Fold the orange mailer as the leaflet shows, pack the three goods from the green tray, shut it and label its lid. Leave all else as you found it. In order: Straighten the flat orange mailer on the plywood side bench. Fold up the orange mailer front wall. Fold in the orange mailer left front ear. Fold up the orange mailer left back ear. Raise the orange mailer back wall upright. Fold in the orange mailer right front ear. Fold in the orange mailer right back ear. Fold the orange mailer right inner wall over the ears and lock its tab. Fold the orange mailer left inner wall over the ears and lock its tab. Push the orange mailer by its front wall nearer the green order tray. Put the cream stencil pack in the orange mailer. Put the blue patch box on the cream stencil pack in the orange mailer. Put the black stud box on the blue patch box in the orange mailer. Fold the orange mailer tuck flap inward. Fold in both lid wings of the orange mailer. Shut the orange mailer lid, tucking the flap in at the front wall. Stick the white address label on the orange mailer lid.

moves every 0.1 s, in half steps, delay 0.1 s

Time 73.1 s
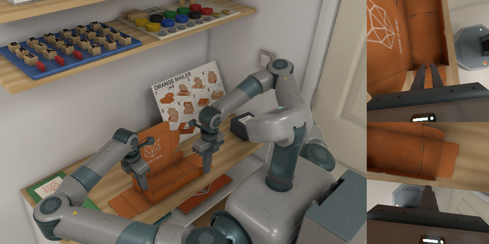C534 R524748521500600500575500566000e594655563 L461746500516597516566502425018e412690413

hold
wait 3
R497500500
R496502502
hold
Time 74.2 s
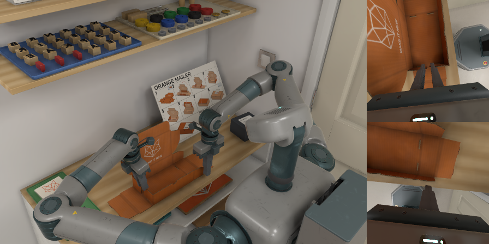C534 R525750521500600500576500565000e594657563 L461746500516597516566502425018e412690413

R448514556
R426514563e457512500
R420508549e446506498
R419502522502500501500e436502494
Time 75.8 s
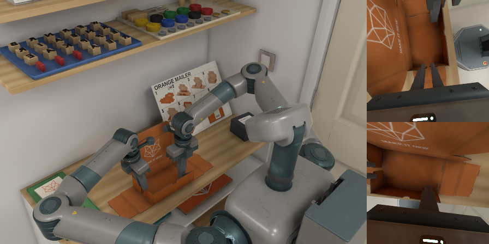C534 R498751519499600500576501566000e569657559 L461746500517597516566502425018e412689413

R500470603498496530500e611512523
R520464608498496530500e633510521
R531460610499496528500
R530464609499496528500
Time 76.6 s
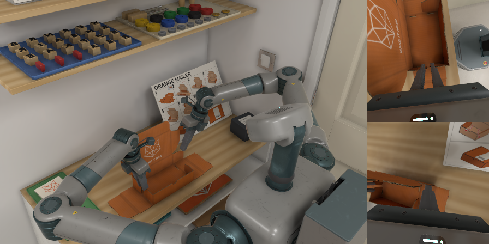C534 R499742554466594496568528568000e605664564 L461746500516597516566502425018e412690413

R459552531497498519500e496540505
R487550481501498511500
R516536442506500505500
R529518419508502499500
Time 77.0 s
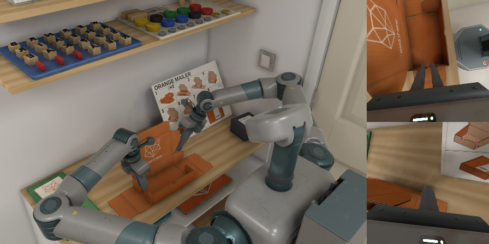C534 R494749560457590494564535568000e606670565 L461746500517597516566501425018e412690413

R524510412510504498500
R502506416511504496500
R482504423511504496500
R462502432510502495500
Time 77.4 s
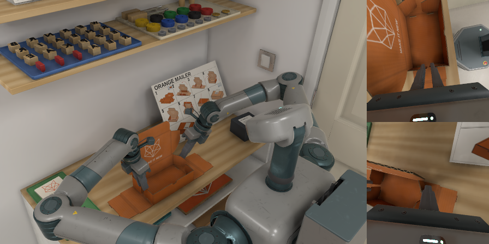C534 R498751547457590500565531569000e607670565 L461746500516597516566502425018e412690413

R448500444510502495500e409486500
R438500459510502495500e402482496
R436498473511502496500e403484492
R444498488511504496500
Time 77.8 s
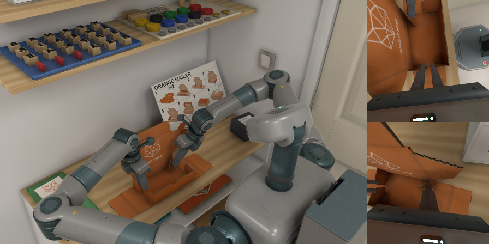C534 R490751537460591507567524570000e594668565 L461746500516597516566501425018e412690414

R457498497511504496500
R473498503511504496500
R493498499511502496500
R526486483506502490500
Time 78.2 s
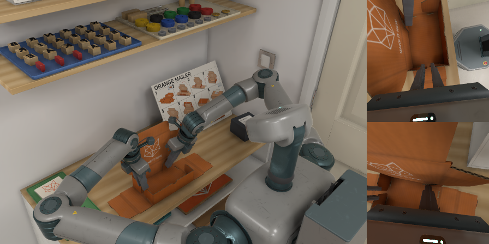C534 R483751536462592514569518570000e582666563 L461746500516597517566502425019e412690414

R560470468500504482500
R591452481494504473500
R606444510492504469500
R611462547491504468500e574462501
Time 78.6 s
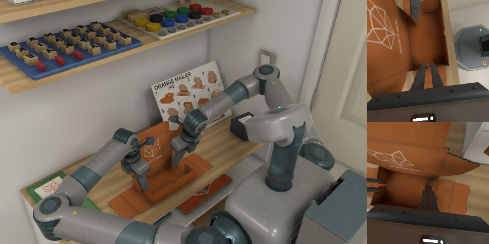C534 R493746533472595515572511568000e582661562 L461746500517597516566501425018e412690414

R611488571489504467500e577484504
R610516584489504467500e568502504
R606534588491504468500e560516505
R602554584491502468500e546526506
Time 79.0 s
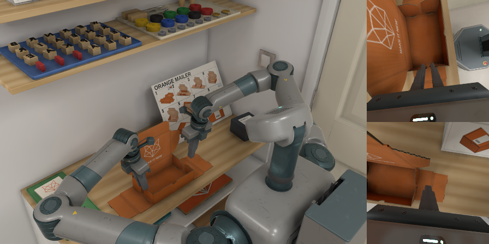C534 R511744544489599510575501567000e594657563 L461746500517597516566502425018e412690413

R590562576492502469500
R563550553494502476500
hold
hold
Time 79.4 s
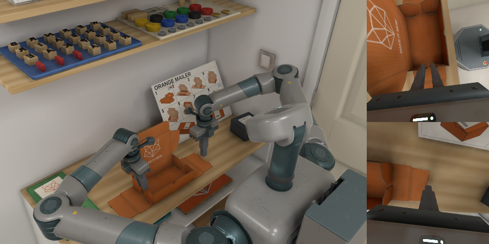C534 R523753555504600506575493566000e601661564 L461746500516597516566501425018e412690413

hold
hold
R506510502
R510522504
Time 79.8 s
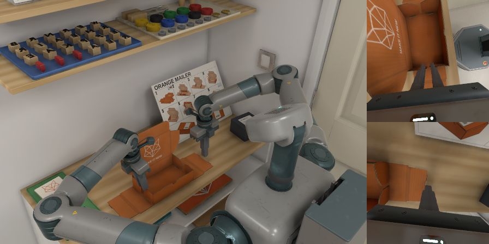C534 R525754556506600506575492566000e601662564 L461746500516597516566502425018e412690413

R510528504
R506524502
R501518498
R497512497
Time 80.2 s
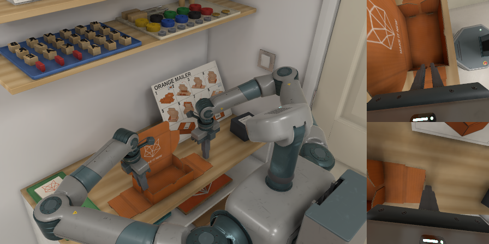C534 R526758557506600506575492566000e602664564 L461746500516597516566501425018e412690413

R494506495
R491504492
R488504489
R486502488
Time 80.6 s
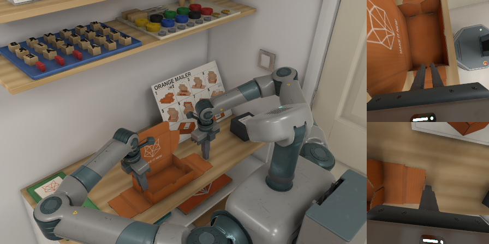C534 R526758557507600506575491566000e601664564 L461746500516597516566502425018e412690414

R488498489
R489494491497500503500
R492488493
R492482493496500505500
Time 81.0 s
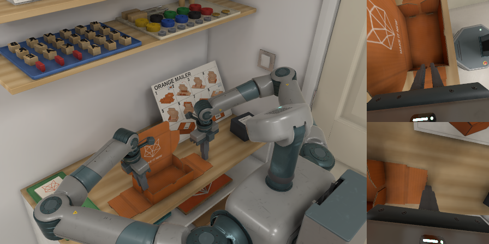C534 R525758556507600506575491566000e600664564 L461746500516597516566501425018e412690414

R491476492496500505500
R489474491495500506500
R486472488
R483470485495500506500
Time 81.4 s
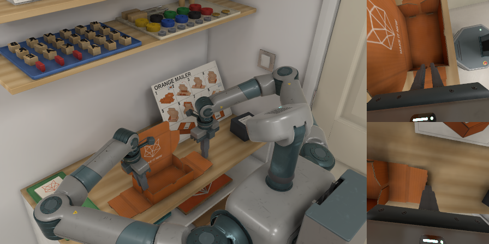C534 R525755556505600504575493566000e602663564 L461746500516597516566501425018e412690413

R480466483e497482497
R476464479498500506500
R471464475498500506500
R465468470496500507500
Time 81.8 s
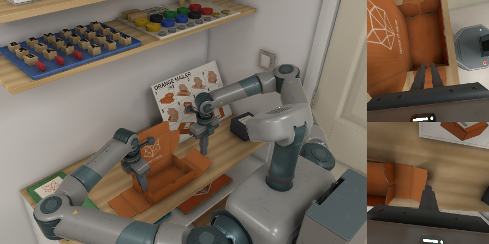C534 R523750554503600503575496566000e602661564 L461746500516597516566502425018e412690413

R459474464495500506500
R456484462
R464510468
R476538479497500503500
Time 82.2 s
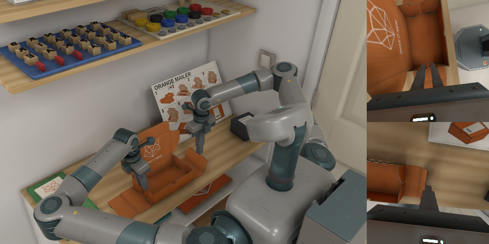C534 R517745549501600501575499566000e598658563 L461746500516597517566502425019e412690413

R488562489e485528505
R495564496
R498546499
R501526498
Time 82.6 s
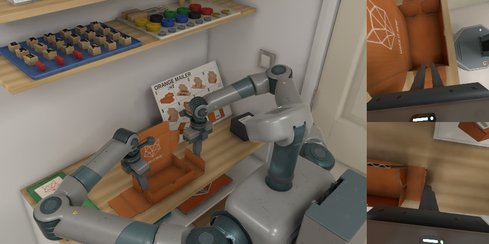C534 R515754547500600500576500566000e595662564 L461746500517597516566501425018e412690413

hold
hold
hold
hold
R491490492503498497500
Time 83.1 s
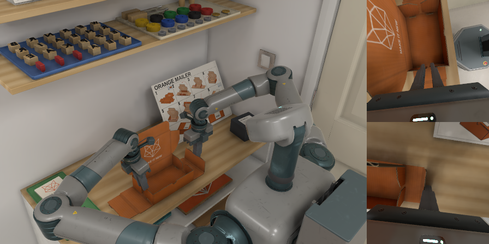C534 R516755548499600500576501566000e595663564 L461746500517597517566502425019e412690413

R483476485504498495500
R476460482509500489500
R475450480513500485500
R466448472517500480500
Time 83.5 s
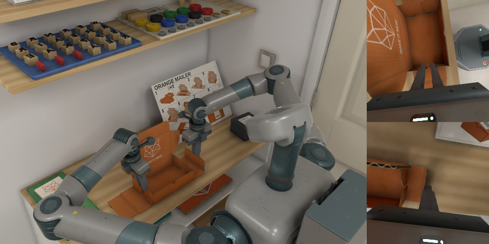C534 R514752547502600502575497566000e592661564 L461746500517597516566501425018e412690413

R460452467518500479500
R454464462521500476500
R449478458522500474500e364462455
R443492453524500473500
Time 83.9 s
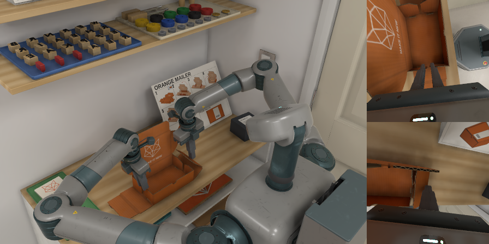C534 R509745542514598512574481565000e576654560 L461746500516597516566502425019e412690414

R439500449525500474500
R439508449520498480500
R445516454513498488500
R460522467
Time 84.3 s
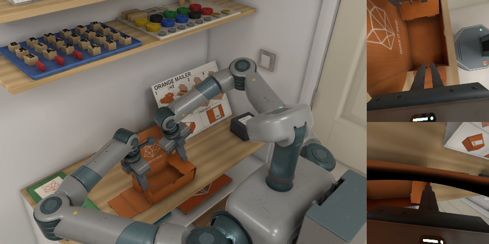C534 R500742534529592525570462561000e553649550 L461746500516597517566502425019e412690414

R474524478499500502500
R480524483491500511500
R485528487484500518500
R488528489478500526500
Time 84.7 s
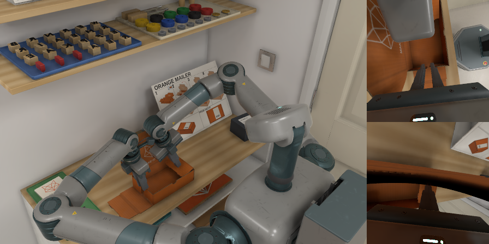C534 R495745529530592527569460560000e545652546 L461746500517597517566501425018e412690414

R491526492471500533500
R494520495467500538500
R498514499466500539500e611538555
R502508501466500542500e618540551
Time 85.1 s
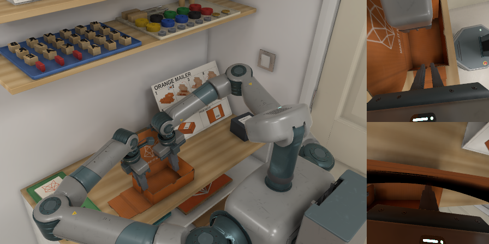C534 R493750528515598513573480565000e555656553 L461746500517597516566501425018e412690413

R505504504464500541500e625542546 L502530494497502500506
R509498508466502539500
R512494511467502538500 L502532494496502499510
R514492512467500538500
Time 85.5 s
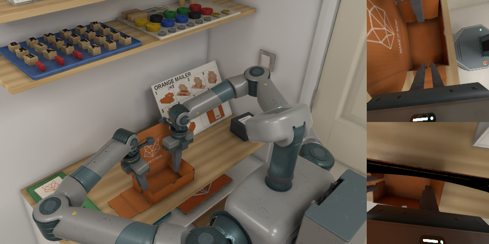C534 R493751528492599493574510566000e575663561 L461746500517597517566502425019e411690413

R514494512468500536500 L504536495
R511502509478500526500
R508512507
R505518504499500502500
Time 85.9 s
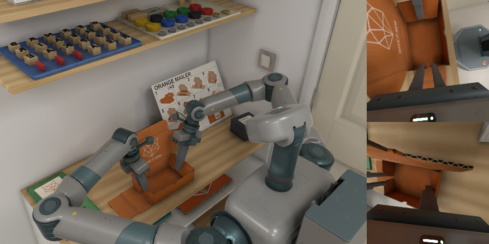C534 R494750529474594477570535562000e594672565 L461746499517597517565501424024e411689413

R505524504507500492500
R508528507513500485500
R512528511518500479500
R514528512521500473500
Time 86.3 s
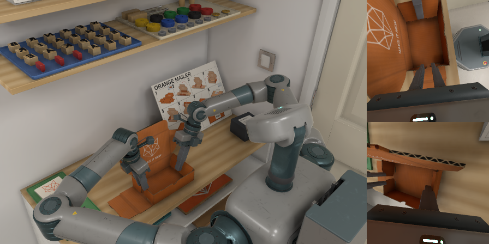C534 R495751529473593477570536562000e594673565 L461746500517597517565501424024e412689413

R515526513524502470500e431468490
R517524515524502470500e428468488
R517522515524500470500
R515520513522500472500
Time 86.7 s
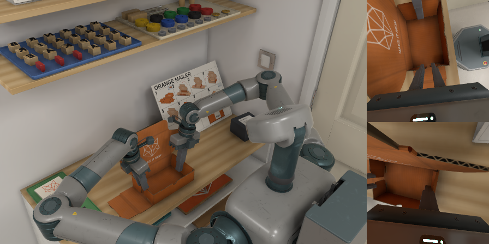C534 R496753530486598489574518565000e583667564 L461746500517597517565501424024e412690413

R514518512521500476500
R512518511515500483500
R511520509
R509526508503500497500
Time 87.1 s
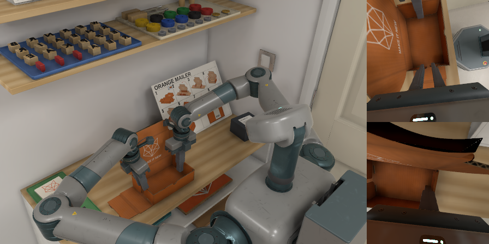C534 R497754531499600500575500566000e573663561 L461746500517597517565501424024e412690413

R508530507499500502500
R508534507497500503500
R506534505496500505500
R508536507
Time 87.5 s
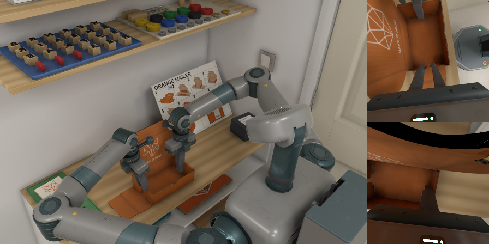C534 R497755531499600500575500566000e573664561 L461746499517597517565501424024e412690413

R508536507496500502500
hold
hold
hold
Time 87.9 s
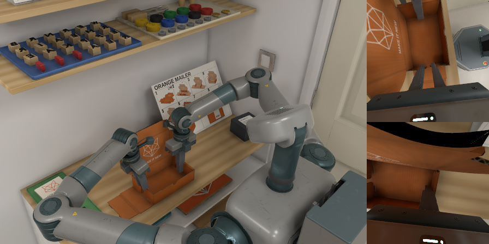C534 R497755531498600500575502566000e574664561 L461746499517597517565502424024e412690414

hold
R503530503492502506500
R497526497485502514500
R492522493476500524500
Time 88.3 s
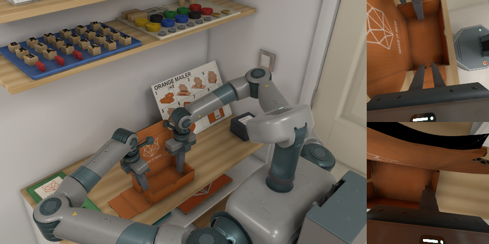C534 R497755531498600500575502566000e574664561 L461746499517597517565502424024e412690414

R488520489469500532500 L503534497
R486518488465500536500 L503524497
R486516488464500538500e592560514 L500514497
R486516488466502539500 L497498497
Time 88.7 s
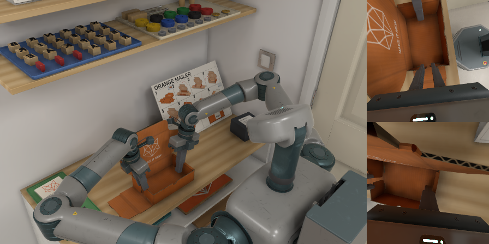C534 R495754530483597486573522565000e585670564 L461746499517597516565501424023e412690414

R487514491468502536500 L495482496497500500476
R491518495476502527500 L492466493
L487456491499496502500
L472464478495472503500
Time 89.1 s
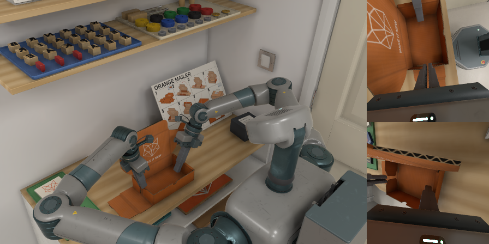C534 R493752528465589470566546559000e598677565 L461744499517597515565500424000e411688414

L458482466490442505500e487470467
L446500458488420505500
L443506455486412507500
L445512454486410507500
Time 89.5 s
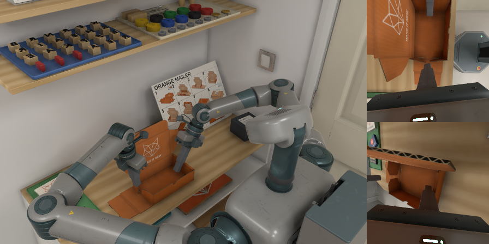C534 R493752528462587468565549558000e600678565 L455739494511598515582499443000e410684409

L446516455486408507500
L449522458486408507500
L451530459485408505500
L452538461485408505500
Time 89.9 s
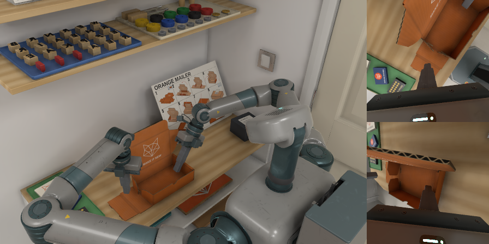C534 R493752528462587468565549558000e600678565 L446741487501599510600500492000e408682404

L454546462483408507500
L455554463485408508500e500514497
L459556464486412507500
L471542475490436505500
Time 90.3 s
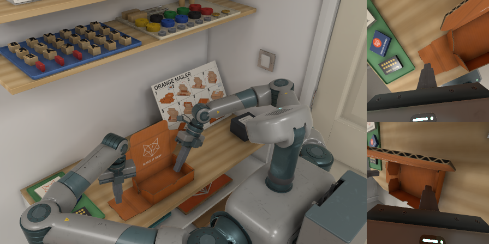C534 R493752528462587468565549558000e600678566 L439748480495600500590504543000e408685403

hold
hold
hold
hold
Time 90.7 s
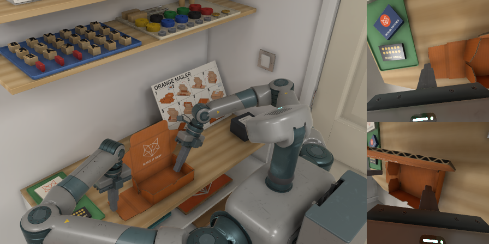C534 R493752528462587468565549558000e600678566 L435753477494600495575508565000e408686402

hold
L494512498
L490522496
L490528496
L493526499
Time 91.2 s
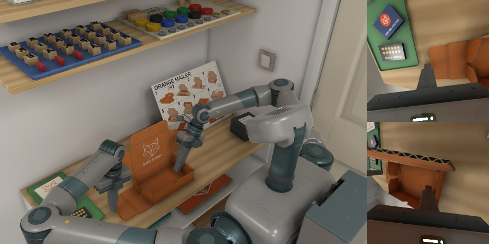C534 R493752528462587468565549558000e600678566 L434755476494600495575508566000e408687401

L497520500
L502514501
L505506504
L509502508
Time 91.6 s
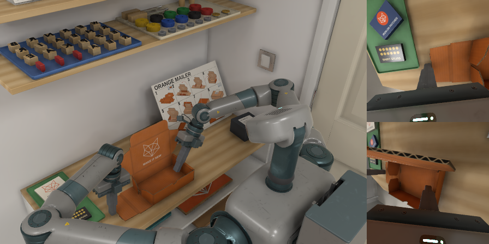C534 R493752528462587468565549558000e600678566 L433758476494600494575509566000e408689401

L511502509
L511500509
L509496508
L509492508503500497500
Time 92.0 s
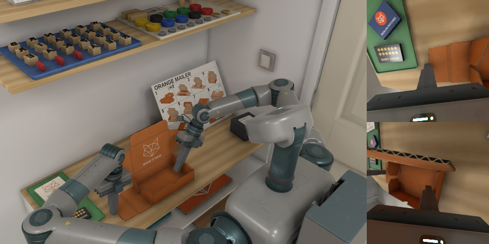C534 R493752528462587468565549558000e600678566 L434758477493600494575509566000e408689402

R498526499 L509486508
L509482508505500494500
L511478509
L512476511505500494500
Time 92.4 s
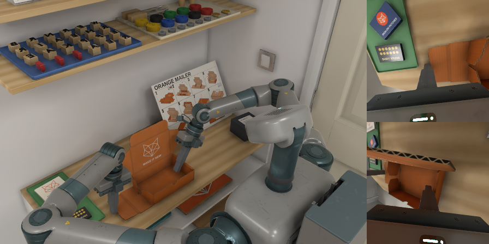C534 R493752528462587469565549558000e600678565 L434757477494600495575508566000e408689402

L515472513505502494500
L515470513
L520468517505500494500
L523468520
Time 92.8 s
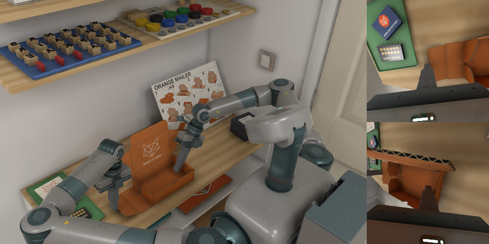C534 R493752528462587468565549558000e600678566 L436753478496600496575506566000e408687402

L529468525505500494500
L533470529
L539474534505500494500
L542484537
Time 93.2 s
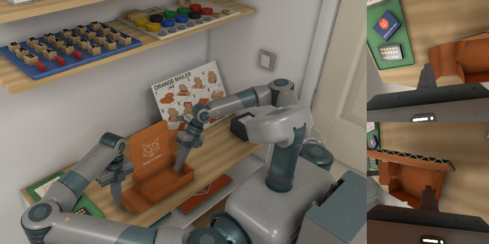C534 R493752528462587468565549558000e600678566 L439747481498600498575503566000e408685404

L535510530e507502525
L523536520503500497500
L509556508
L502564501
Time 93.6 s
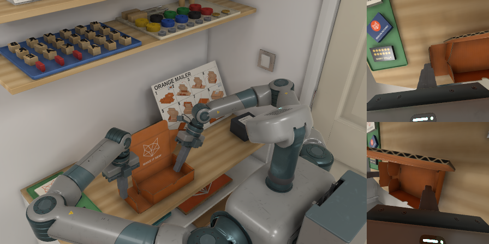C534 R493752528462587468565549558000e600678566 L444747486499600500575501566000e410684409

L500548500
L500528500
hold
hold
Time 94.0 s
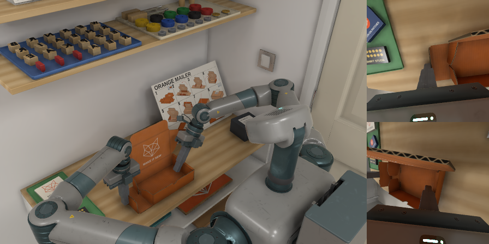C534 R493752528462587468565549558000e600678566 L445755486500600500575500566000e410689408

L508490507499500502500
L514476512496500505500
L520460517491500511500
L526450522487500515500
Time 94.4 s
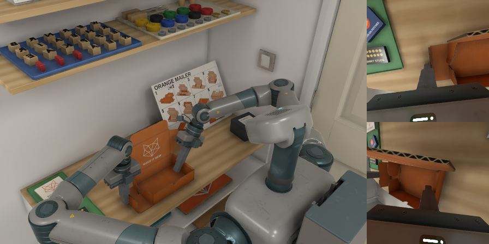C534 R493752528462587468565549558000e600678566 L445754486500600500575500566000e410688410

L536450529484500518500
L543452535482500521500
L548466539479502524500e560428611
L551480542479502527500e573418617
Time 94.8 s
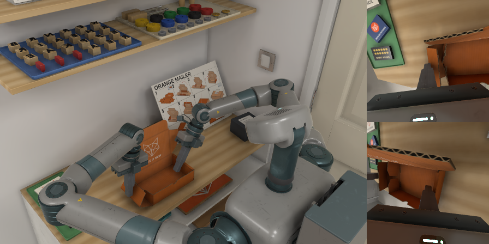C534 R493752528462587468565549558000e600678565 L449746490489599490574515566000e415681423

L557492547478502528500e590414625
L560502550478500528500e603424622
L558508549482500521500e599448608
L552516543e580468581
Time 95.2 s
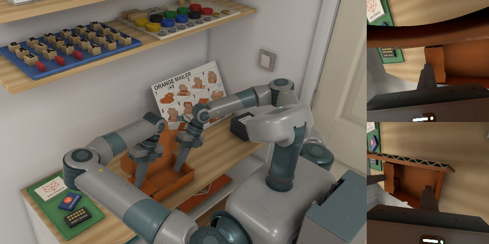C534 R493752528462587469565549558000e600678566 L456742496476595479571532563000e428668442

L538522533e554480550
L526522522501500498500e532488528
L518524516508500491500e503500503
L515526513515500483500e479510482
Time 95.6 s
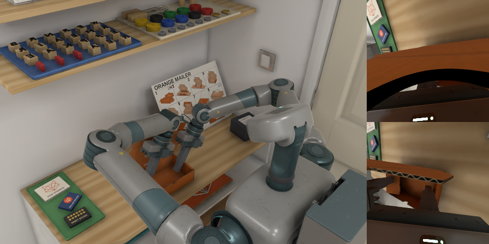C534 R493752528462587468565549558000e600677566 L464744503469591472568542560000e439663454

L512528511522500474500
L509526508529500467500e432542438
L506520505533500462500
L502516501534500458500
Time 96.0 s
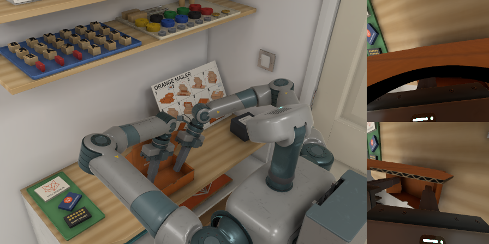C534 R493752528462587468565549558000e600678566 L467748505479596482572527564000e434665449

L496508499534500458500
L493504496534500458500
L490498494534500461500
L488494489534500461500
